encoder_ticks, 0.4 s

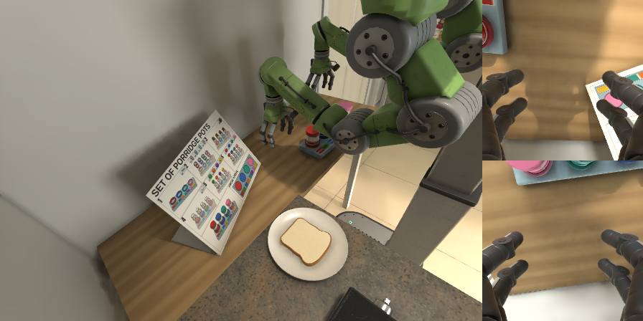R joints -1 -33 89 59 115 154 35, 441 -191 153, 0 1 -100, 17 99 1, 84, tips 19 -50 147, 18 50 147, -18 50 146, -18 -50 147. L joints -4 -44 86 74 113 156 27, 392 175 140, 0 0 -100, 0 100 0, 84, tips 19 50 147, 18 -50 146, -18 -50 147, -18 49 147. Torso joints 778. Base. Camera -73 696 673, 61 -43 -67, -69 -71 -17
2041,1673,3059,2721,3359,3802,2448,84,19,-50,147,18,50,147,-18,50,146,-18,-50,147,2002,1543,3027,2891,3336,3822,2357,84,19,50,147,18,-50,146,-18,-50,147,-18,49,147,778,0,0,2048

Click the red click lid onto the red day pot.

2229,1661,3069,2712,3385,3766,2223,84,19,-50,147,18,50,147,-18,50,146,-18,-51,147,2002,1541,3034,2888,3332,3826,2354,84,19,50,147,18,-50,146,-18,-50,147,-18,49,147,776,0,0,2048
